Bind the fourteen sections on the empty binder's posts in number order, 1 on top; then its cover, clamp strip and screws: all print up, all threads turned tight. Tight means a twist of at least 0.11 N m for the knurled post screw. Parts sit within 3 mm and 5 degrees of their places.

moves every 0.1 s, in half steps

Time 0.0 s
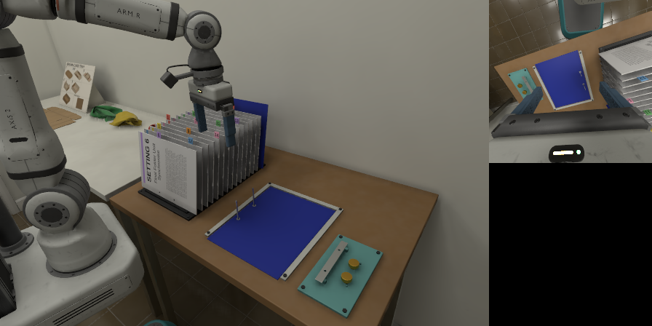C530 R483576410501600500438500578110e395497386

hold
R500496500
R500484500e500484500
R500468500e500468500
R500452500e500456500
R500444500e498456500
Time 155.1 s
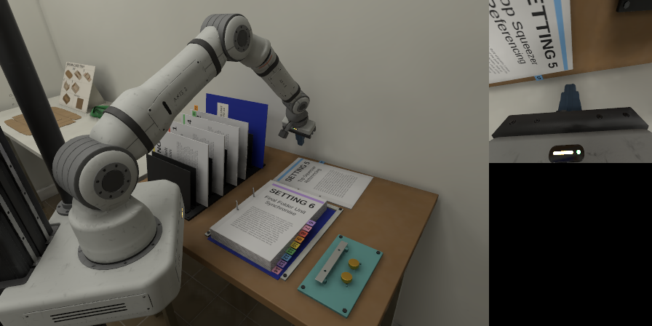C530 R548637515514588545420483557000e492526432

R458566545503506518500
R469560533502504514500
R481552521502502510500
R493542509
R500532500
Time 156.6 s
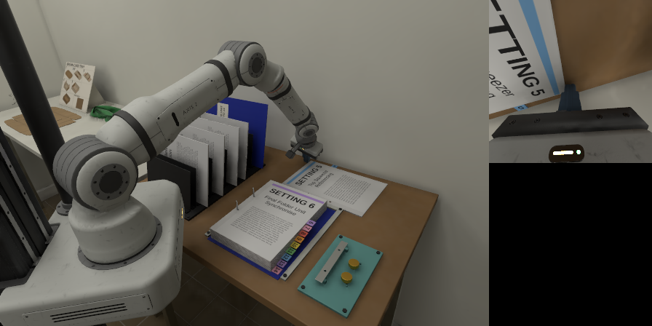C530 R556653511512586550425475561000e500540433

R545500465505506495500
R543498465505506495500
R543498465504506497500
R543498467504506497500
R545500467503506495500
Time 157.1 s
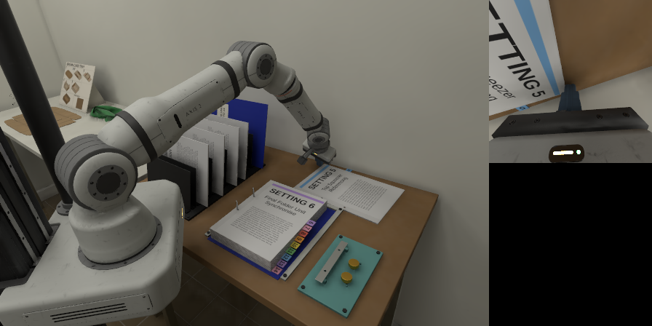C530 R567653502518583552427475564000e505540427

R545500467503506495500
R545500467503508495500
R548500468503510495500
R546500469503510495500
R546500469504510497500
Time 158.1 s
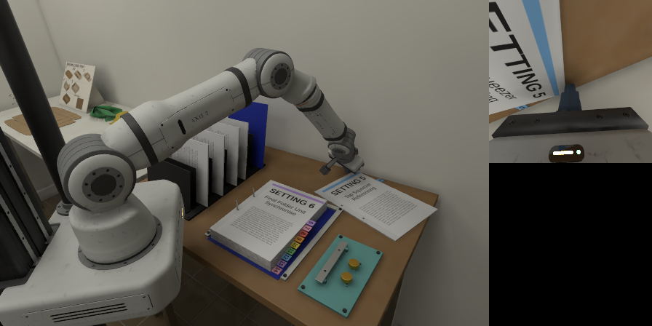C530 R590653487532578553438475574000e514543418

R544500471502514498500
R546500471500516498500
R546500471502516498500
R544500473502516498500
R542500471502516498500
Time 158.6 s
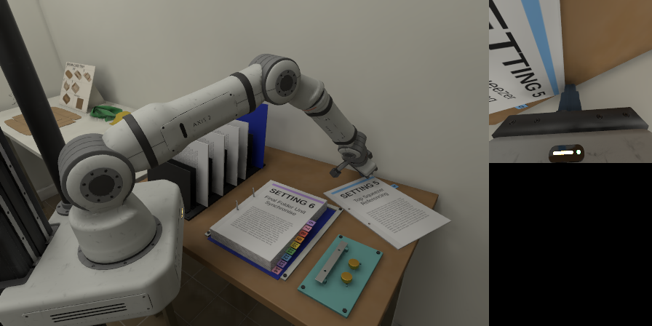C530 R601653479540577549448475582000e517546414

R539500476500514498500
R529500481500512498500
R517500489
hold
hold
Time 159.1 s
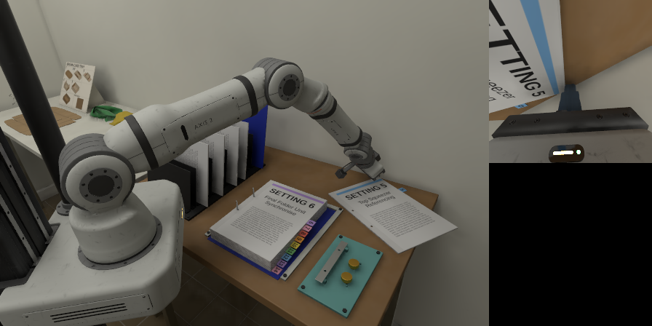C530 R606653476544577547453475585000e518548413

hold
R513500492500504498500
R526500482499508496500
R536500474499510496500
R538500474498512498500
R536500474498512498500
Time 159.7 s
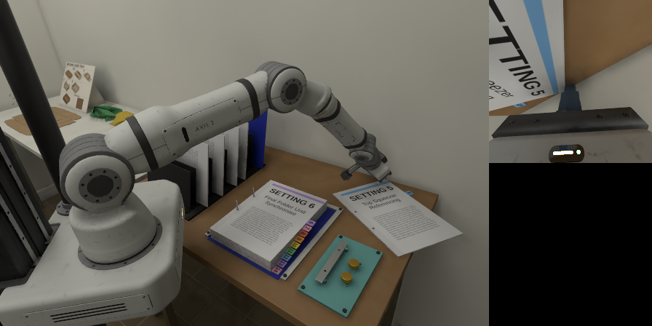C530 R612653472548576543458477588000e520550411

R535500476497510496500
R534502474499510496500
R535500476499510496500
R531500477498508498500
R529500479498506498500
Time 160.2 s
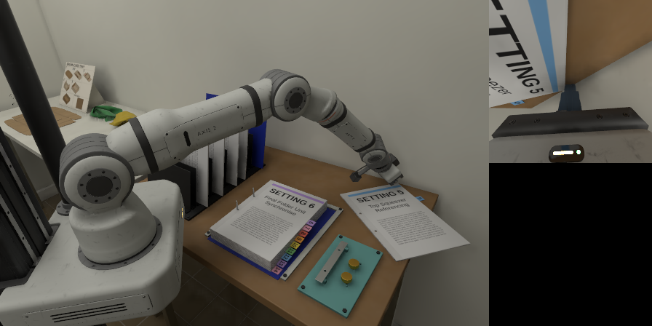C530 R620653466553576538465479591000e522554409

R527502480498506498500
R527502480500508498500
R527502480500508498500
R523500480500506498500
R516500487
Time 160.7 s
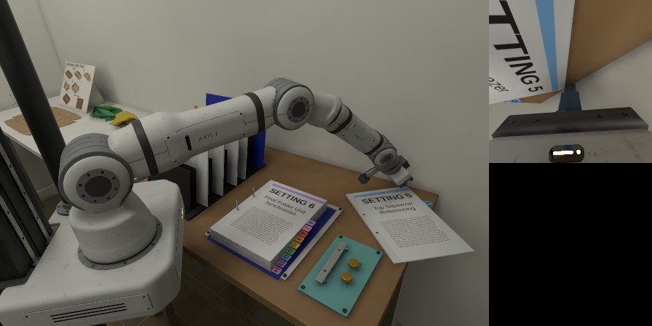C530 R627653461556575535470480593000e523559407

hold
R500500500
hold
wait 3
R498500502
hold
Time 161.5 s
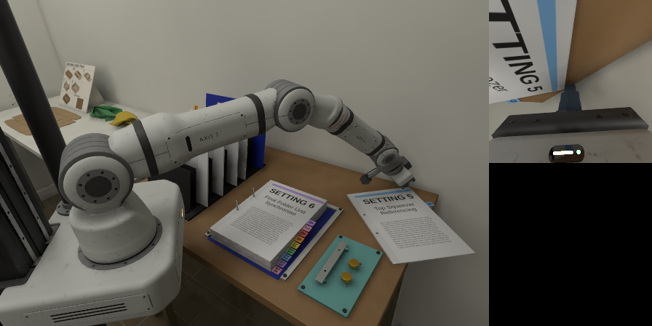C530 R627653461557575534470480593000e524559407

hold
hold
R496486499500502502500
R493472495503506504500
R493458483508512511500
R495458466511520519500
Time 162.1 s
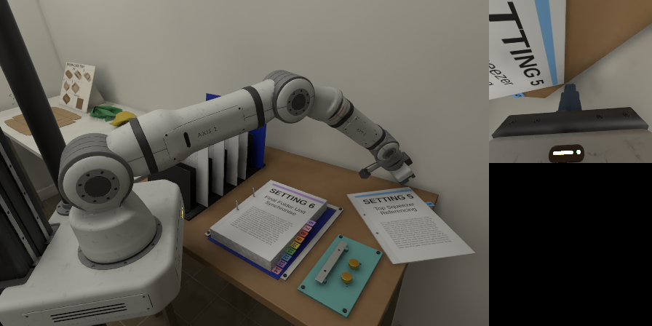C530 R626648459555577534477475594000e523554406

R497448452516530528500
R495444444519536533530
R490440437524542537500
R484444434525546541500
R477454433527550546500
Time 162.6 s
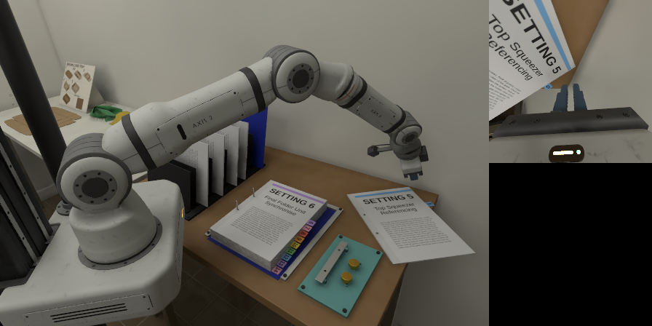C530 R624634444541585533519457588014e523540398

R475466433530554550500
R472478434532558552500
R470482436533562554500
R466486436535564557500
R466488438535564559500
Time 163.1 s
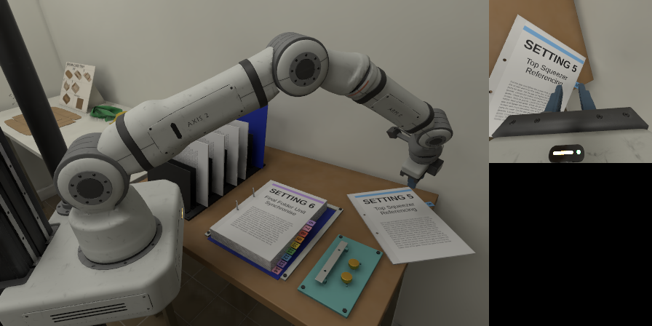C530 R616629428520588543577459548030e525533386

R467488442536566561500
R467488446536566563500
R470488448538564565500
R474490449539562567500
R476492451539560567500
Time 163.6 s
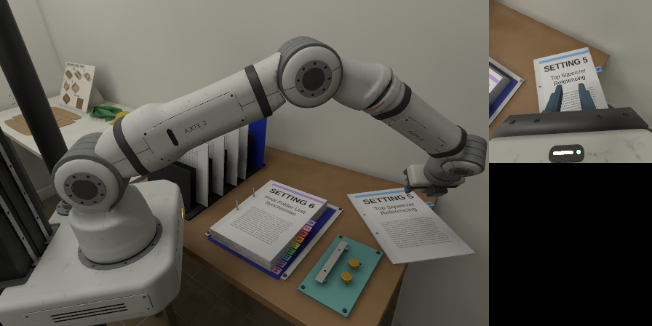C530 R609626414503576565599505490030e527533372

R481494452539558567500
R482496450540554565500
R486502448540550565500
R492506447540544563500
R496508446540540561500
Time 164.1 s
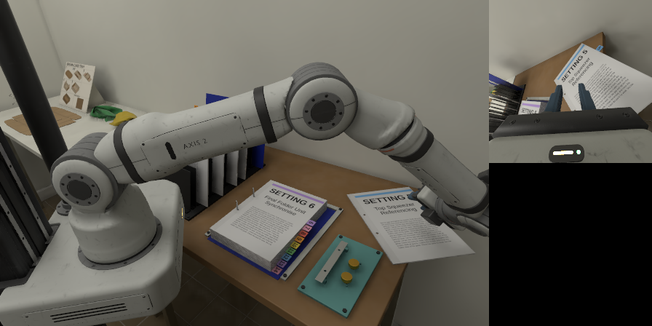C530 R605626401500550587568563464030e530541357

R497510444539536557500
R497514442539532553500
R497516442538526549500
R499522441537522545500
R499532443535518541500
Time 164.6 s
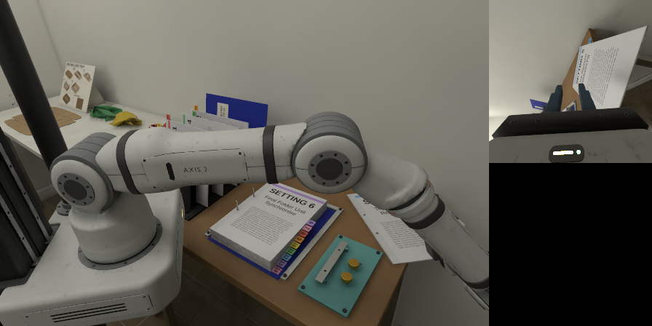C530 R605631387507520598526594479030e532556344

R498544446532516536500
R498554450527512530500
R499560454524510525500
R499560466519508519500
R498558476514506514500
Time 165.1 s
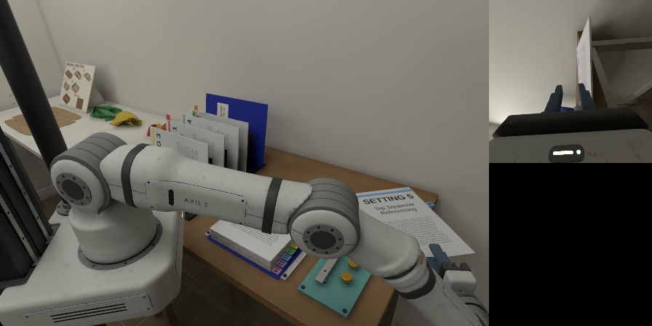C530 R604645376514502599502600498030e530580336

R498548488
R499542496
R500534500
R500530500
R500518500
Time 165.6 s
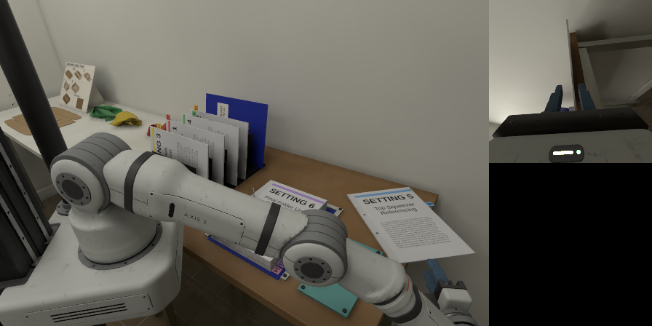C530 R604654375514500599500600500030e527595336

hold
R500500500
hold
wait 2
R502500514500500500497
R503500530
